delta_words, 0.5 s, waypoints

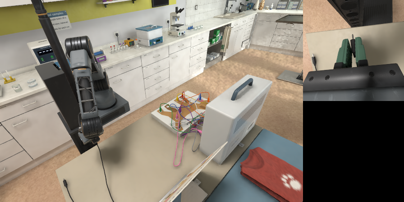R -349 567 518, -41 80 43, 73 1 68, 11. Base. Camera 699, -5 58 81, 100 8 0

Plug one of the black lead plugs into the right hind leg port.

R right 141 up 26 away 119 tipnear 17 ccw 2 tipright 18 close 11 B500500500
